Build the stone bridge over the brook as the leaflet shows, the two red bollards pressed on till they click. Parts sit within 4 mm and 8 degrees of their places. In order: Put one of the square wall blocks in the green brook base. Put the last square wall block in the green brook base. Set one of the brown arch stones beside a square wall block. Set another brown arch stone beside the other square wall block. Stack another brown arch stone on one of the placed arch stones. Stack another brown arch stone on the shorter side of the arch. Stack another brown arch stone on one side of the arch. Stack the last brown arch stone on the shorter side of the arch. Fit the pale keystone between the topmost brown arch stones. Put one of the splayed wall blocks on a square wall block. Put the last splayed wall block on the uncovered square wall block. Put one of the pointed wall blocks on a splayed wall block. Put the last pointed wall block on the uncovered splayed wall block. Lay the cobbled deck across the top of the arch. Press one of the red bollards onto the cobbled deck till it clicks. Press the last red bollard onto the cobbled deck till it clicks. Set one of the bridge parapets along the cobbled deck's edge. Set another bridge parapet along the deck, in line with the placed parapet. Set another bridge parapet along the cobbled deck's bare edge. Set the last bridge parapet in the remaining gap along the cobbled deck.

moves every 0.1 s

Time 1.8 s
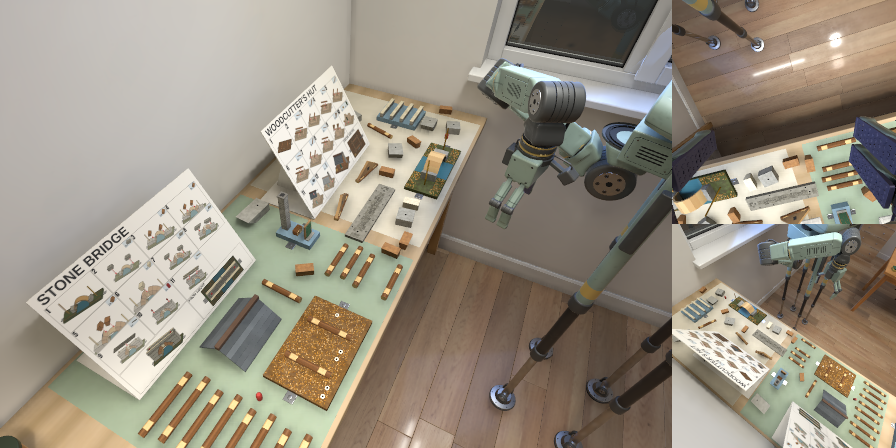C546 R592651407500600500431500427120e602625490

hold
B501503500
B505510500
B510519500
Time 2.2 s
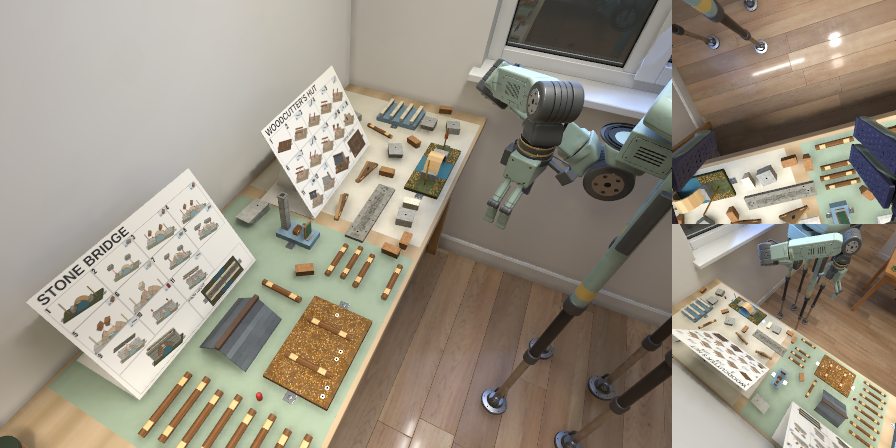C546 R590651407500600500431500427120e601625490

B514527500
B517534500
B519537500
B518536500
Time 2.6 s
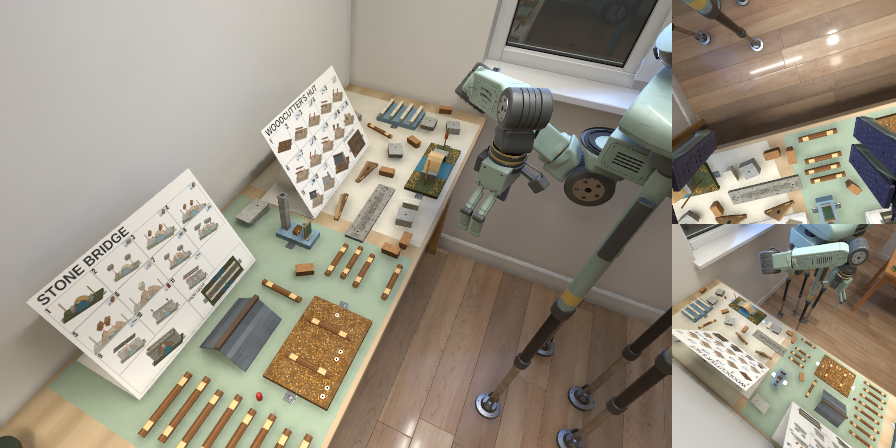C546 R575651401500600500431500427120e587625485

B517533500
B514527500
B509518500
B504508500
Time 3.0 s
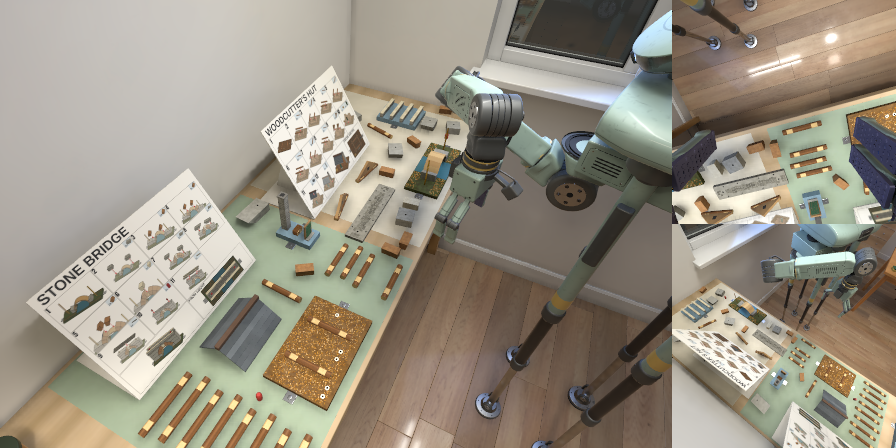C546 R564652397500600500431500427120e575625480

hold
hold
hold
hold
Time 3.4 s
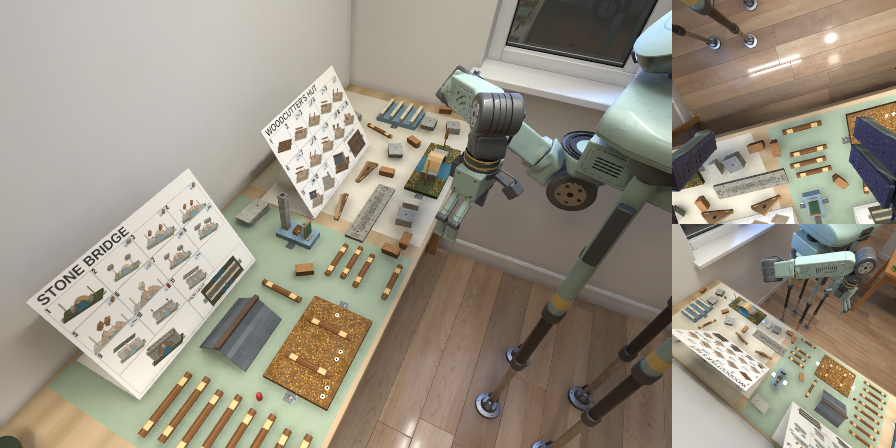C546 R564651398500600500431500427120e575625480

R503496515500501500487
R507493531500503500474
R510494544500504500500
R512499551500505500464
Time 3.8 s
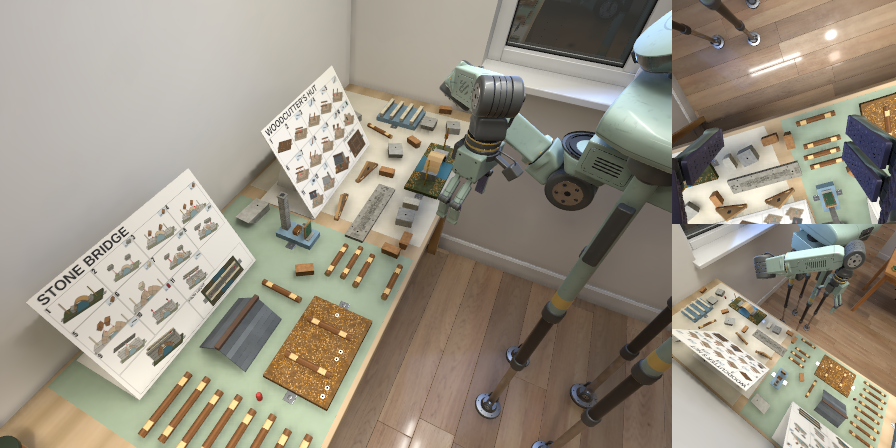C546 R567649411500600500428500430106e579626489

R512503554500506500500e531507548
R512505553500506499466e539503547
R513506555501507499500e548500547
R512507553501507499481e549503542
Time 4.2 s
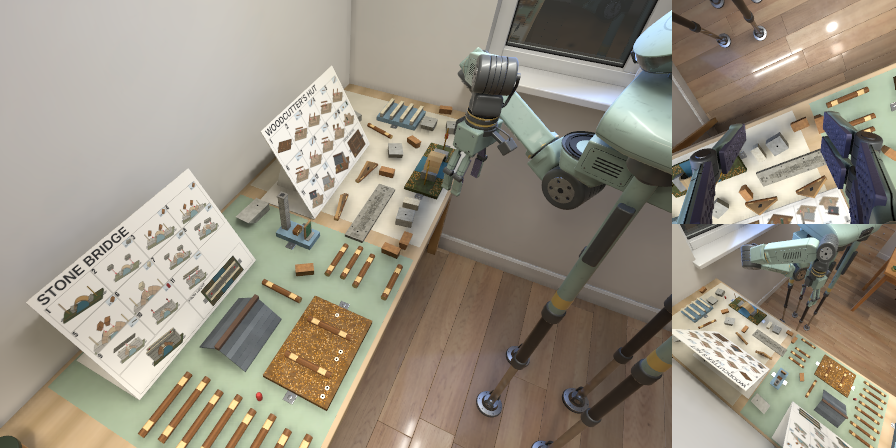C546 R573652433500600499422499437070e594629510

R512508553501507500500e553503539
R512509553501508500500e557504535
R512509553501508499500e562502530
R512509553500508499500e565501524
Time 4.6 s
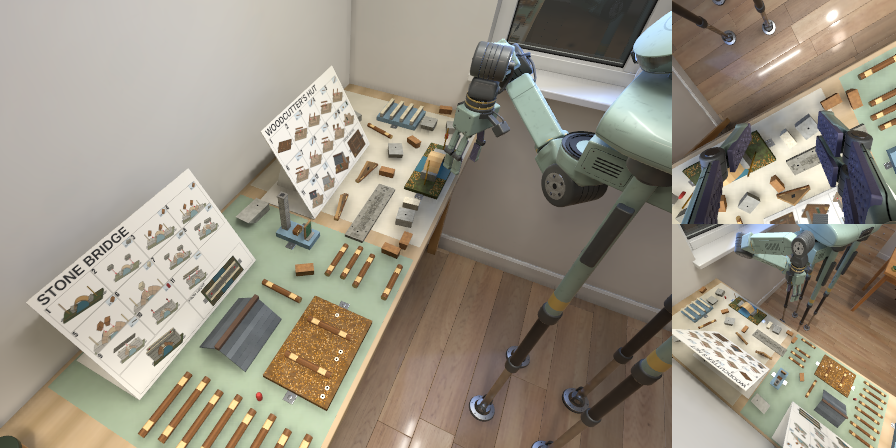C546 R578655456500600500416500446065e618631524

R512510553500509500500e565502518
R512511552501509500500e564502512
R512511552501509500500e562500505
R512511553501509500500e558503502
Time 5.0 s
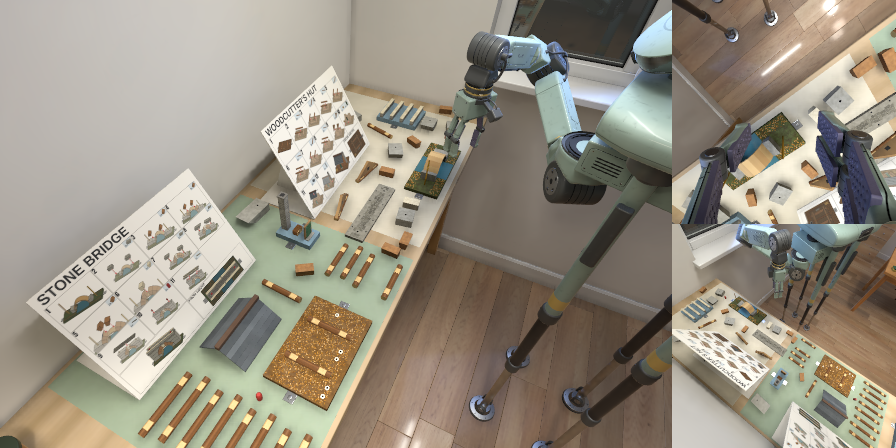C546 R582659475500600500410500456065e645632530

R512512553500510500500e553503498
R512513552500510500500e547504496
R512513552501509500500e541507496
R511513551501509500500e537502492
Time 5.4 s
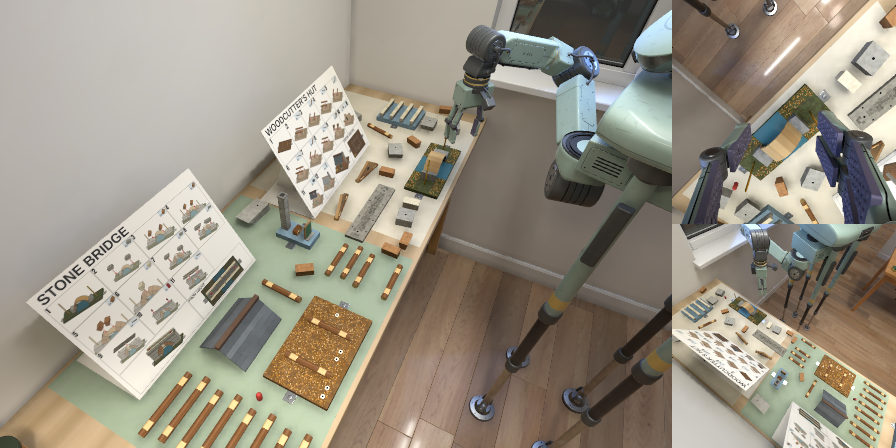C546 R588665499500600499404500470065e666635529

R511514552501510500500e533504492
R512514552501510500500e527507494
R511515551501509500500e524500491
R511515551501509500500e520498491
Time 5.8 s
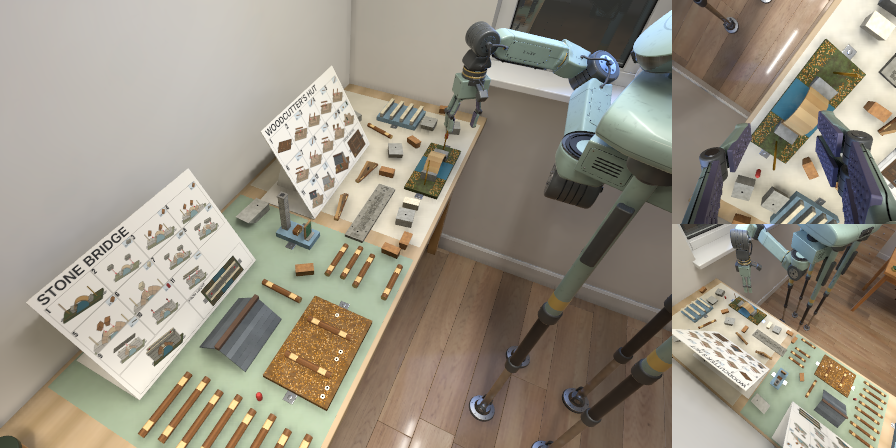C546 R593672521500600499401500484065e678636526

R512516552501509500500e515504495
R511517551501508500500
R510518551501508500500
R510518551501508500500
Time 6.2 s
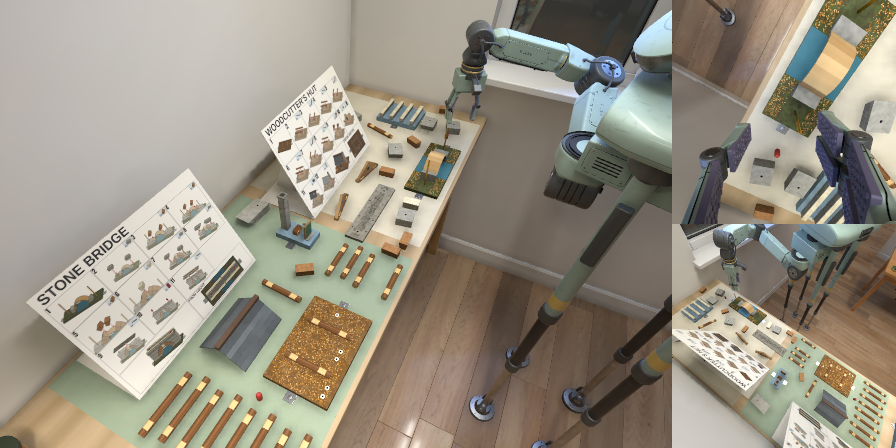C546 R598679542500600499400500496065e683640525

R511519551501508500500
R510521549500507500500e500503501
R510522549501507500500e498497500
R510523550501507500500e496501502
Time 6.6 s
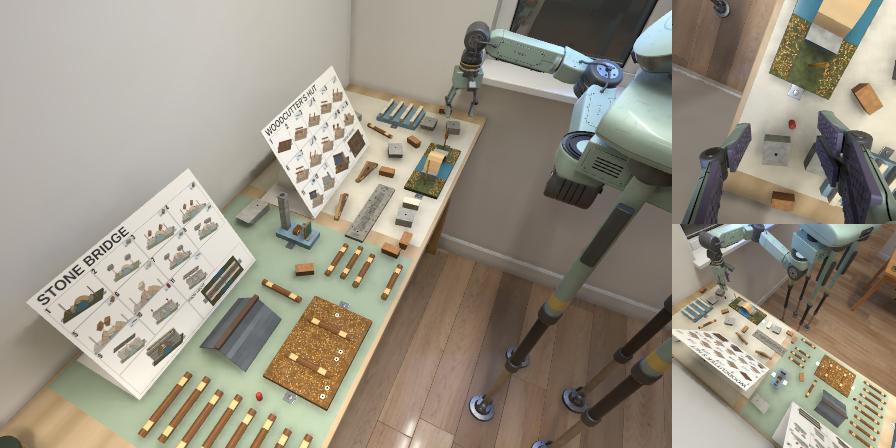C546 R603687563500600499400500507065e684642526

R509525548501506500500
R508527546501505500500
R506529538501504500500
R504527527501503501500
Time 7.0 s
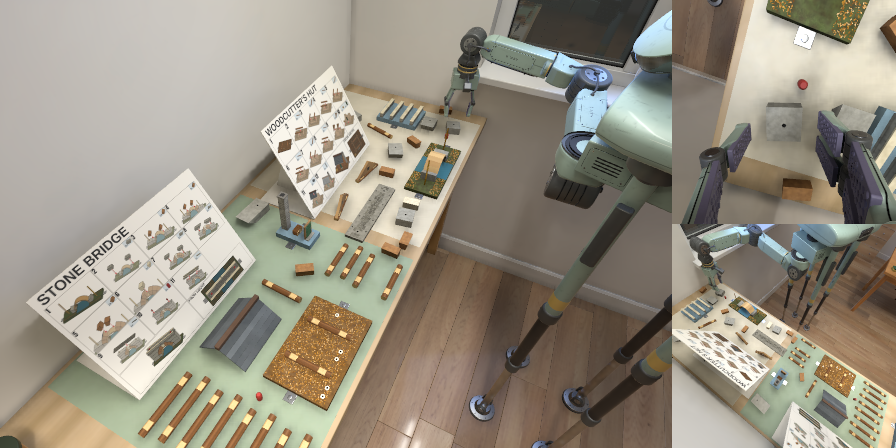C546 R607699580500600499401501514065e680647529

R501517514
R499507505
hold
R499500499
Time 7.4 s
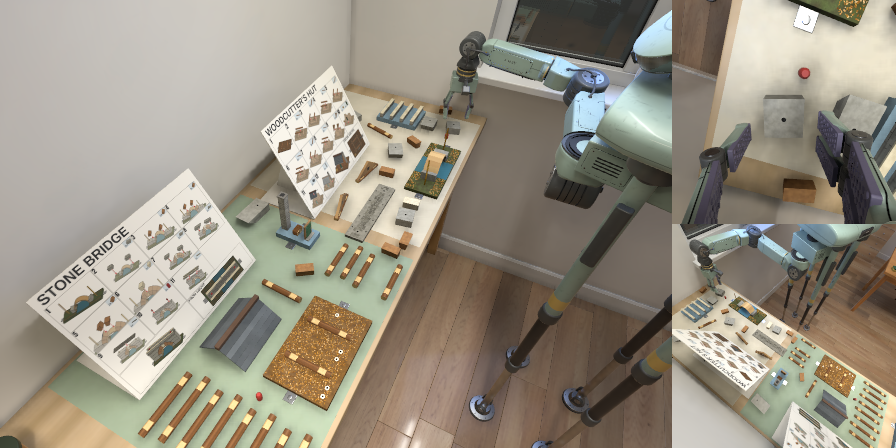C546 R607702582500600500401500515065e680650530

hold
hold
R499508500
R500517500
R500524499
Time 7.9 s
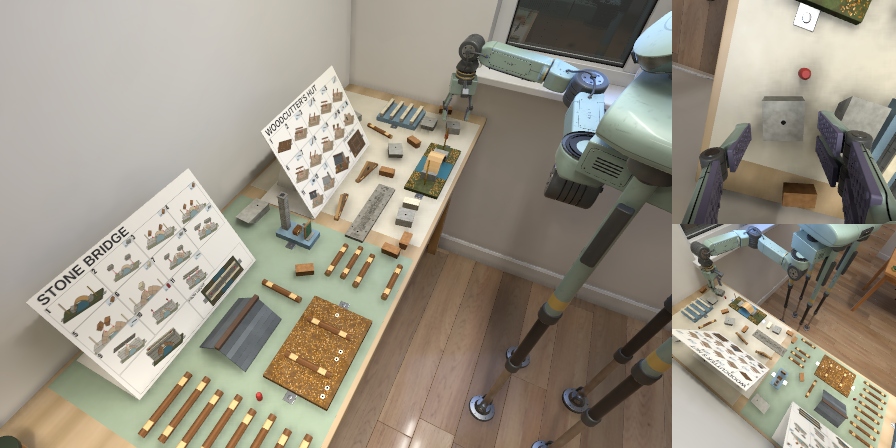C546 R607705582500600500401500515065e680652530

R500524500
R500521500
R500518500500500500473
R500511500
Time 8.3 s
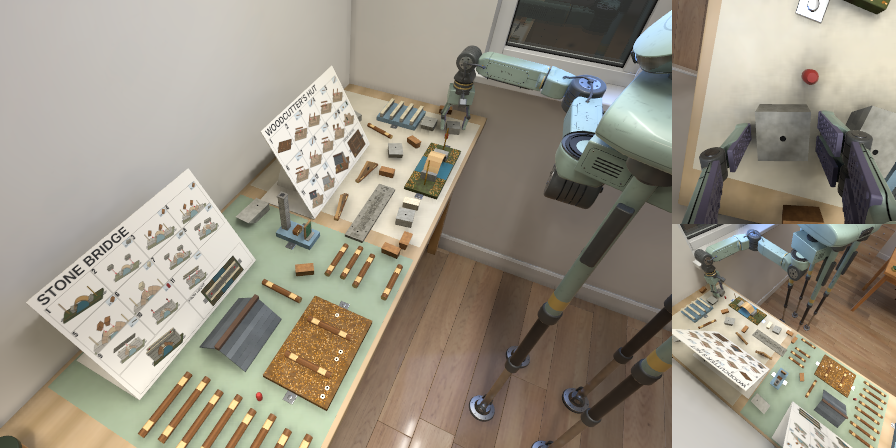C546 R607714582500600500401500515064e681656530

R500505500
hold
hold
hold
